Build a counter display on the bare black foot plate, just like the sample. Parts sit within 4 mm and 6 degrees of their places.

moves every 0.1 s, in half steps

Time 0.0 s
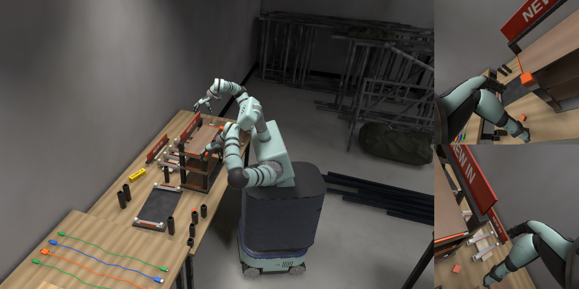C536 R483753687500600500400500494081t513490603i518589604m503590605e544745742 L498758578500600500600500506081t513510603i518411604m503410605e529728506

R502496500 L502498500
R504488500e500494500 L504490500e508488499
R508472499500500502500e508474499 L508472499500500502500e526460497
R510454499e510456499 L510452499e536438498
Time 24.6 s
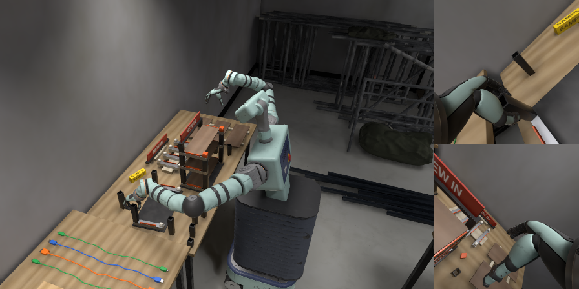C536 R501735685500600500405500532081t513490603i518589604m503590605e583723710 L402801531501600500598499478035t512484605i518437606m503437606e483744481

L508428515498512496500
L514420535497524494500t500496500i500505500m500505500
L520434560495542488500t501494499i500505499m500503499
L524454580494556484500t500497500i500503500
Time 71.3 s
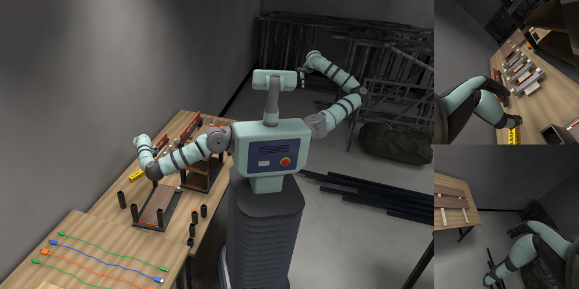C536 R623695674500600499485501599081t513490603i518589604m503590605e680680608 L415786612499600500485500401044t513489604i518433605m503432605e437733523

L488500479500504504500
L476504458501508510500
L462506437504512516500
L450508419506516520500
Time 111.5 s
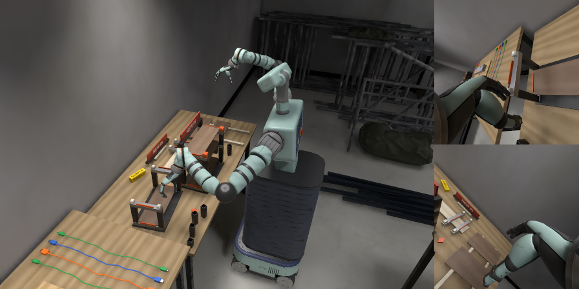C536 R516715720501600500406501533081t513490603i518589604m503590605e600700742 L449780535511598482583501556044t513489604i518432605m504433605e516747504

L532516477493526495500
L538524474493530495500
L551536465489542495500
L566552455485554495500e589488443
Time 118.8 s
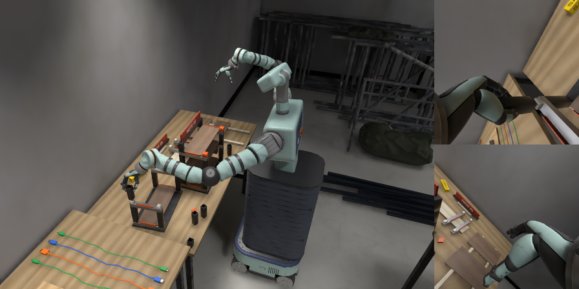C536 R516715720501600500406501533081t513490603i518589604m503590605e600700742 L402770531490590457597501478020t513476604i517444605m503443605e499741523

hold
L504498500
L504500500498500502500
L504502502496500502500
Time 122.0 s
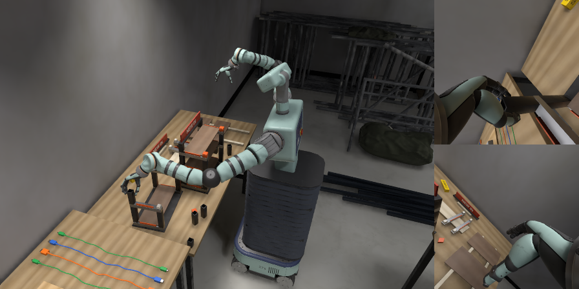C536 R515715720501600500406501533081t513490603i518589604m503590605e600700742 L402776531489589456597501478034t512483604i517438605m503437605e500743523

L510430501
L516430502504502500500i500498500
L528452503508504499500
L539480504510506497500
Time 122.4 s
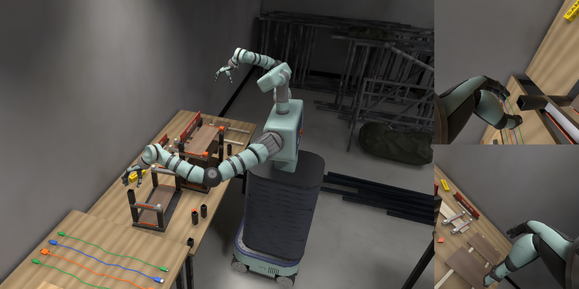C536 R516715720501600500406501533081t513490603i518589604m503590605e600699742 L406763532488591459597502476044t513489604i517433605m503432605e500739520

L543496504512506495500
L543500504514506497500
L547506505514508497500
L557516506516508494500
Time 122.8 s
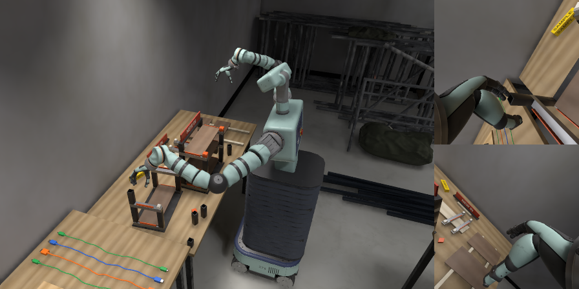C536 R516715720501600500406501533081t513490603i518589604m503590605e600700742 L416764534488594469596502471044t513489604i517433605m503432605e507740511

L577532508523510492500
L600548512529514487500
L612556513533518485500
L614560513533518485500
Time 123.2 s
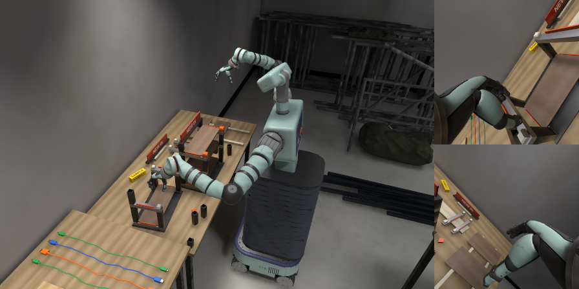C536 R516715720500600500406501533081t513490603i518589604m503590605e600700742 L437775537494599490592501460044t513489604i517433605m503432605e522743498

L614562515532518483500
L614562515532518481500
L614562515532518481500
L614562515532516481500e583548484
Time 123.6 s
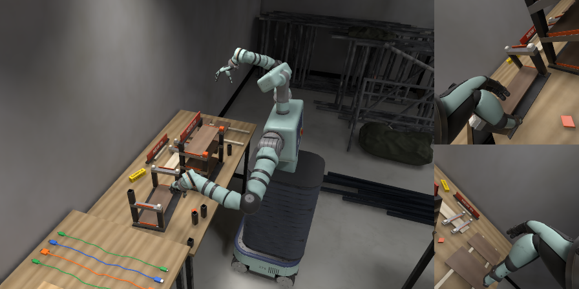C536 R516715720501600500406501533081t513490603i518589604m503590605e600700742 L459787541505599511587501450044t513489604i517433605m503432605e541747489

L614564515532516479500e582552492
L612562513530518479500e576546498
L598556512524516482500e566536501
L575546511519512484500e549530505
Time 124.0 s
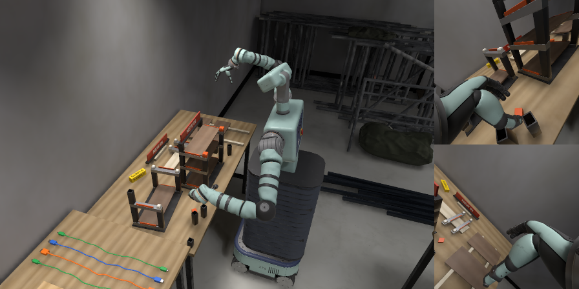C536 R516715720500600500406501533081t513490603i518589604m503590605e600700742 L482800544521593529580501440044t513489604i517433605m503432605e558757488

L545528506511506489500
L518512502506502495500
L506504501502502498500
L504502500
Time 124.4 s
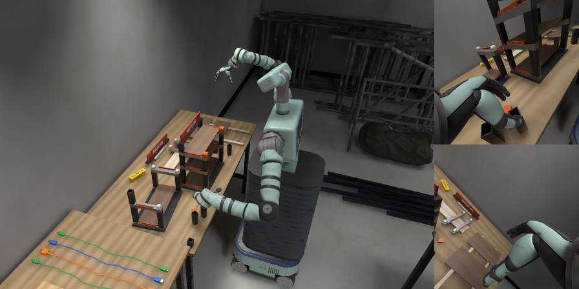C536 R515715720501600500406501533081t513490603i518589604m503590605e600700742 L488804546527590534578500437044t513489604i517433605m503432605e561760488

hold
hold
hold
L502514500t500495500i500504500m500505500
L502530500i500502500m500501500
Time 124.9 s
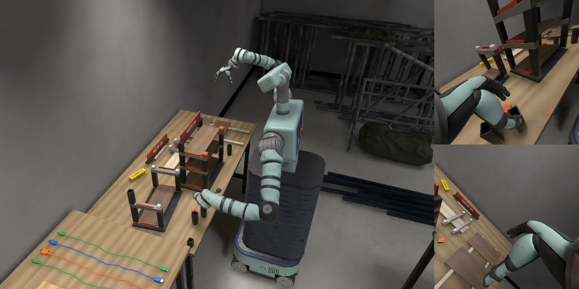C536 R516715720500600500406501533081t513490603i518589604m503590605e600700742 L489806545527590534578500437042t513488604i517434605m503433605e562761489

L502540500t500498500m500501500
L502542500t500499500i500501500m500501500
L502540500t500493500i500505500m500503500
L502534500t500496500i500504500m500504500
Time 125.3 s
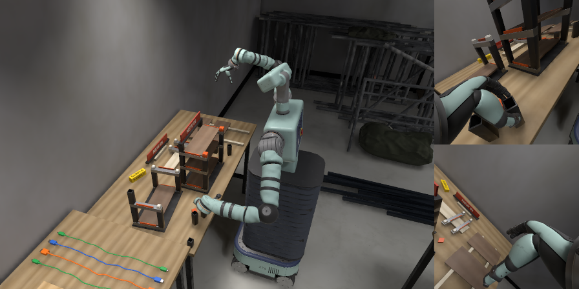C536 R516715720501600500406501533081t513490603i518589604m503590605e600700742 L489814545527590534578500437037t513485604i517436605m503435605e562766492

L502518500t500492500i500508500m500509500
Lt499490500i500511500m500512500
Lt500497500i500504500m500504500
Lt500496498m500498499
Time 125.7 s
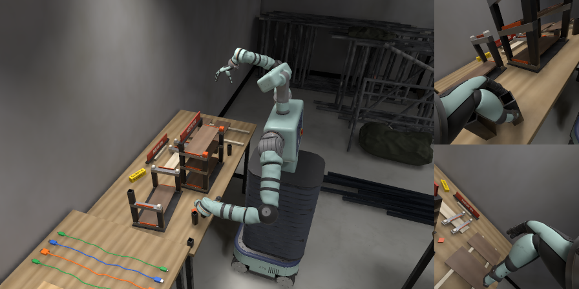C536 R516715720500600500406501533081t513490603i518589604m503590605e600700742 L489818545527590534578500437022t513478605i517444605m503444606e562767493

Lt501489496i500503498m501499498
Lt501486496i500507498m501502499
Lt501488497m500504499
Lt501488497i500510497m500506498
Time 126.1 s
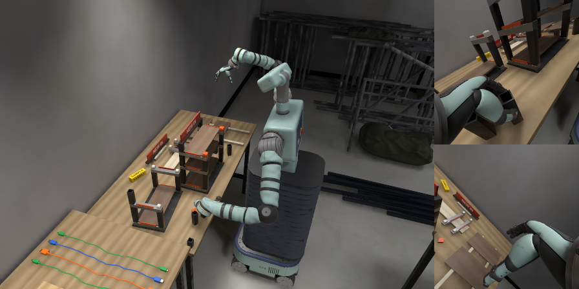C536 R516715720501600500406501533081t513490603i518589604m503590605e600700742 L489818545527590534578500437021t513475603i518443605m504442605e562768493

Li500511497m500507498
Lt502487496
L502492500m500505499
L500470500
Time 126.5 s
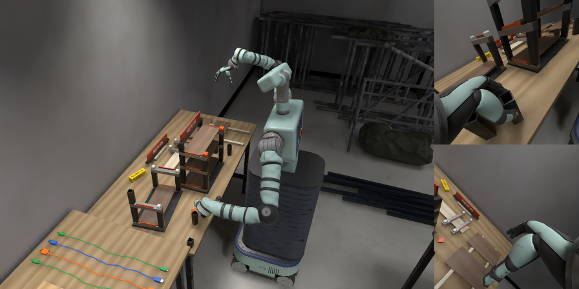C536 R516715720501600500406501533081t513490603i518589604m503590605e600700742 L489818545527590534578500437020t513476604i518444605m504443605e562767493

L496444502
L474424519500496500500
L450414539500490500500e443470494
L429416553500486500500
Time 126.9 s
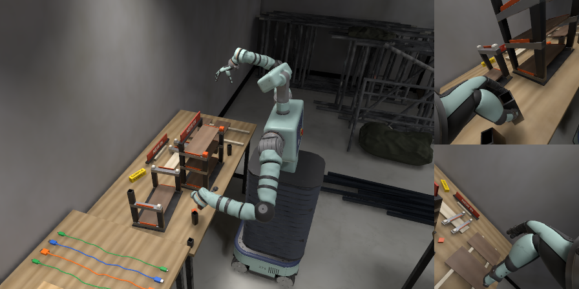C536 R516715720500600500406500533081t513490603i518589604m503590605e600700742 L484806548526590534579500439021t513476604i518444605m503443605e555760490

L416426561500484500500
L412432563500484502500
L412432563502482502500
L412432565502482502500e406488544
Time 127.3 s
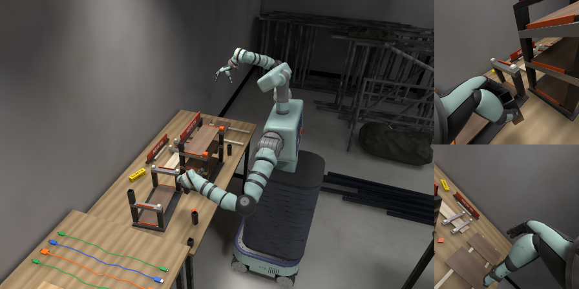C536 R515715720501600500406501533081t513490603i518589604m503590605e600700742 L466790562522590537586499449021t513476604i518444605m503443605e535755494

L412432565500482502500e405490556
L410432565500482502500e408488563
L410434565500484502500
L418446560500484502500
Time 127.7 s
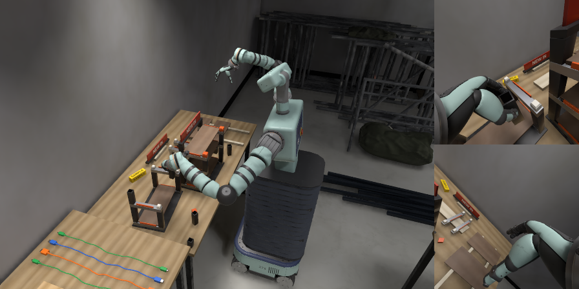C536 R515715720501600500406501533081t513490603i518589604m503590605e600700742 L443775578517590540592499462021t513476604i518444605m503443605e515751507

L427458553500486502500
L446472542500488502500
L461482530500492502500
L459484530500492502500
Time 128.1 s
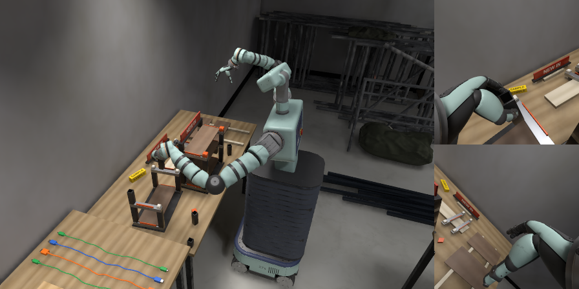C536 R515715720501600500406501533081t513490603i518589604m503590605e600700742 L431769586514590541595500469021t513476604i518444605m503443605e504749519

L453484535500490502500
L457490532500490502500
L467498527
L474506521500494500500
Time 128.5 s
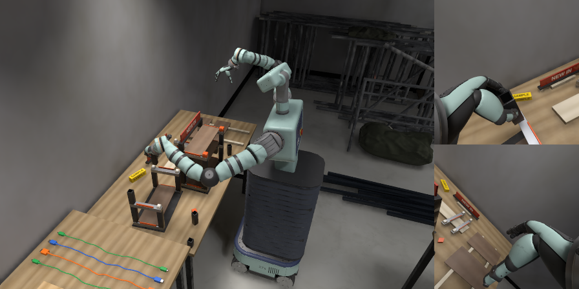C536 R515715720501600500406501533081t513490603i518589604m503590605e600700742 L420767594511590542597500475021t513476604i518444605m503443605e498747530

L479514516
L491514509500498502500
L498508500
L502502498
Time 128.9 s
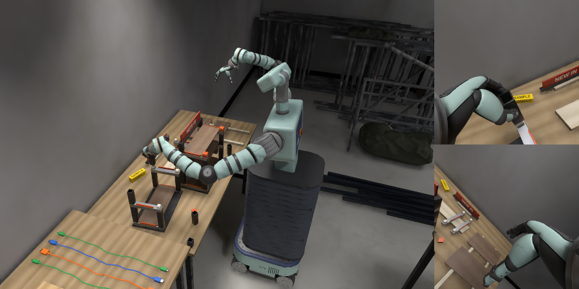C536 R516715720501600500406501533081t513490603i518589604m503590605e600700742 L417770596510590542597500477021t513476604i518444605m503443605e496748533

L504500500
hold
hold
L502496498t503486496i499510497
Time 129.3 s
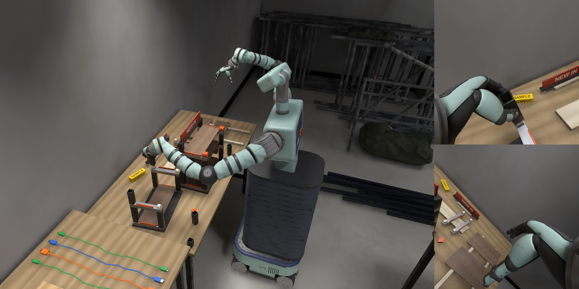C536 R516715720500600500406501533081t513490603i518589604m503590605e600700742 L417770597509590542597500477021t513476604i518444605m503443605e497748533

hold
hold
hold
L502498500498500500500
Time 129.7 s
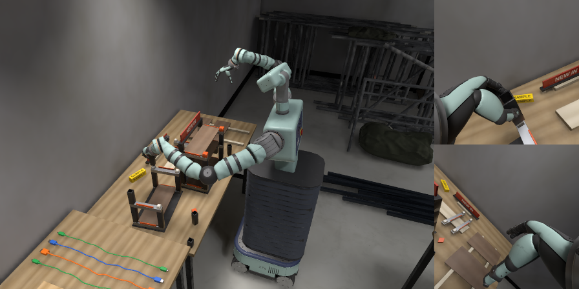C536 R516715720501600500406501533081t513490603i518589604m503590605e600700742 L417770596509590542597500477020t515476604i517444605m503444605e497748533

L502500500498500502500
L504502500498500502500
L504502500498502502500
L502502500498502502500
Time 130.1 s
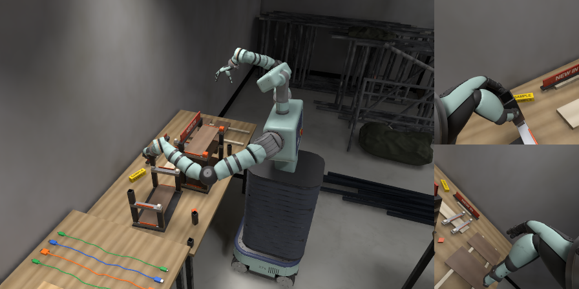C536 R516715720501600500406501533081t513490603i518589604m503590605e600700742 L417772596508591541597501477020t515476604i517444605m503444605e497749533

L502506500t500486496
L504508500
L502506498
L502506498
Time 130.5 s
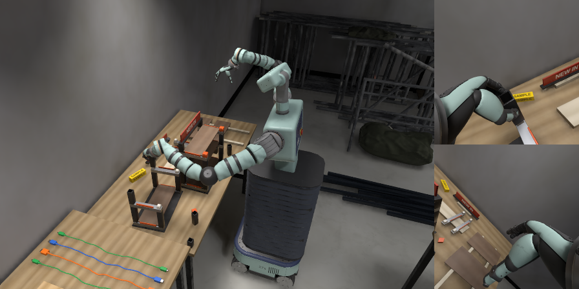C536 R516715720501600500406501533081t513490603i518589604m503590605e600700742 L417774597508591540597502476020t514476604i517444605m503444605e497750533

L502506498
L502506500
L504508500
L504508498
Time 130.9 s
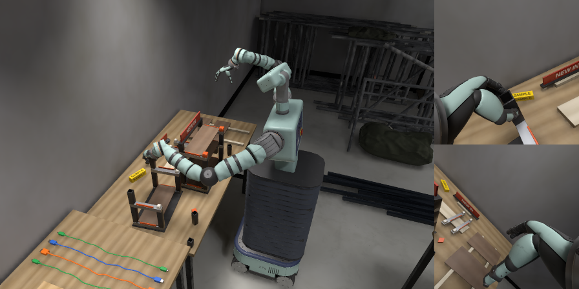C536 R516715720500600500406501533081t513490603i518589604m503590605e600700742 L417776597508591540597502477020t514476604i517444605m503444605e497751534

L502506498
L502504500
hold
hold
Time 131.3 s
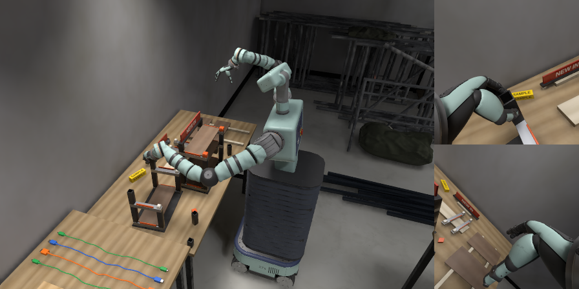C536 R516715720500600500406501533081t513490603i518589604m503590605e600700742 L417778596508591540597502476020t514476604i517444605m503444605e498751534

hold
Lt500489497i500507498m500503499
Lt500496499i500502499m500501499
Lt500501500i500499500m500499500
Lt500501500i500499500m500499500
Lt500502500i500498500m500498500
Lt500502500i500498500m500497500
Lt500502500m500498500
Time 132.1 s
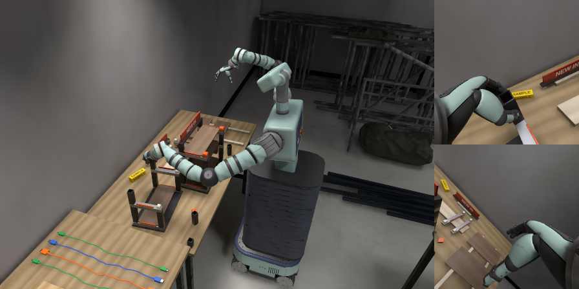C536 R516715720501600500406501533081t513490603i518589604m503590605e600700742 L417778596508591540597502477026t514479604i518441605m503441605e498752534

hold
L502492500t500504500i500497500m500497500
L502474500t499506500i500495500m500495500
L502450498
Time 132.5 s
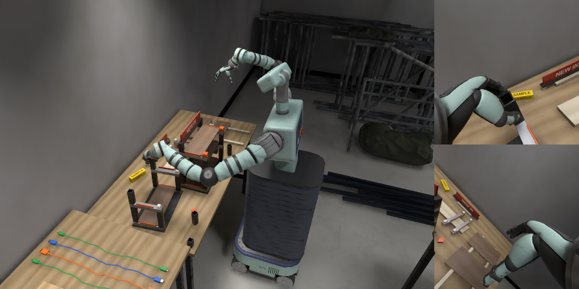C536 R516715720501600500406501533081t513490603i518589604m503590605e600700742 L417776597508591540597502477033t514483604i518438605m503437605e497751534

L504422498t499504500i500497500
L504398500t499497500i500502500m500503500
L504386500t500497500i500501500m500501500
L502380500t500492499i500504500m500501500
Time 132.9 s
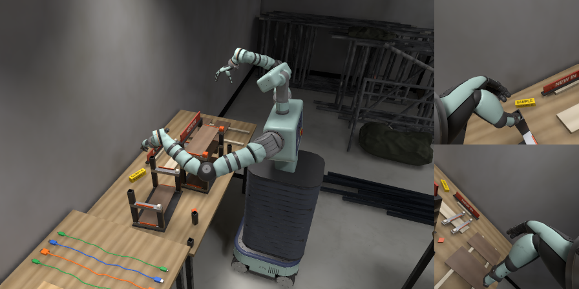C536 R516715720500600500406501533081t513490603i518589604m503590605e600700742 L417756596508591540597502477034t513484604i518437605m503437605e494741533

L502384500t500498500m500503500
L502392498t500497500m500502500
L504414500t500501501
L504440500t500498500i500501500
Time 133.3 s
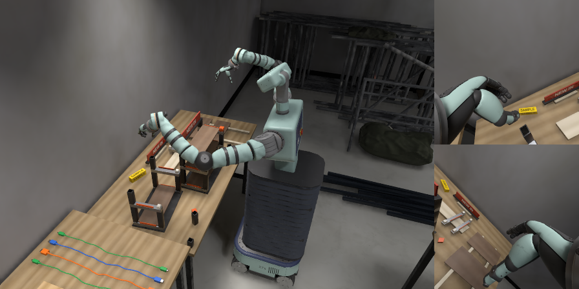C536 R516715720500600500406501533081t513490603i518589604m503590605e600700742 L417734597508591540597502476028t513480604i518440605m503439605e491728537

L502468498t501492498i500505499m500503499
Lt500501500i500500501m500501500
hold
Lm500499501
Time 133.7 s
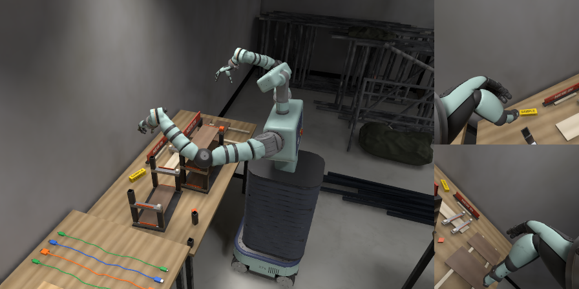C536 R516715720501600500406501533081t513490603i518589604m503590605e600700742 L417730597508591540597502476026t513479604i518441605m503440605e491726537

Li500499500
hold
B499498500
B498491500
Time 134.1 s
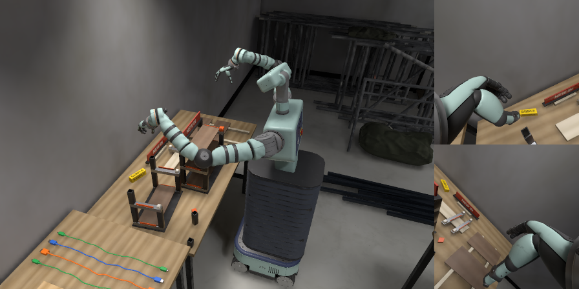C536 R516715720501600500406501533081t513490603i518589604m503590605e600700742 L417730597508591540597502476029t513481604i518440605m503439605e491726538

B496480500
B494470500
B492461500
B490453500
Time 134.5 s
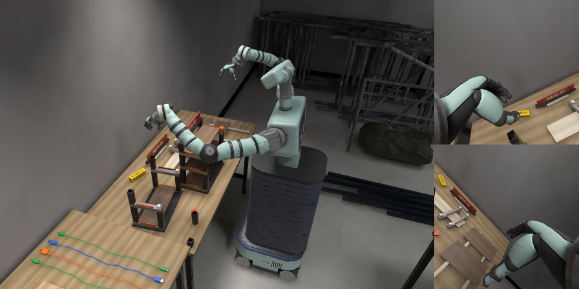C536 R523715733501600500406501533081t513490603i518589604m503590605e607700753 L425730609508591540597502476029t513481604i518440605m503439605e497726548

B488446501
B487441501
B487437500
B486435500
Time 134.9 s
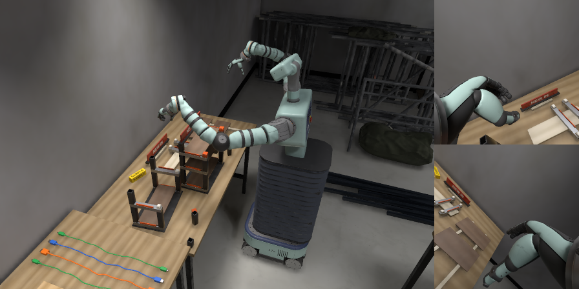C536 R538715756501600500406501533081t513490603i518589604m503590605e620700775 L439730632508591540597502477029t513481604i518440605m503439605e511726570

B486435500
B486437500
B487440501
B488445501
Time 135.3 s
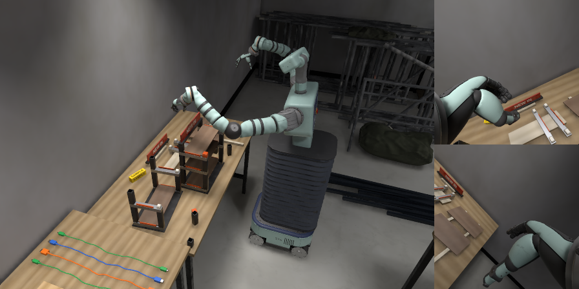C536 R551715778500600499406501533081t513490603i518589604m503590605e635700799 L453730654508591540597502477029t513481604i518440605m503439605e526726594

B490451500
B491459500
B493467500
B495477500
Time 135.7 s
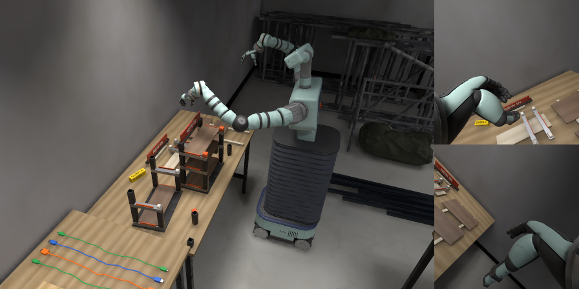C536 R561715794500600499406501533081t513490603i518589604m503590605e644700815 L462730670508591540597502477029t513481604i518440605m503440605e536726611

B497487500
hold
hold
hold
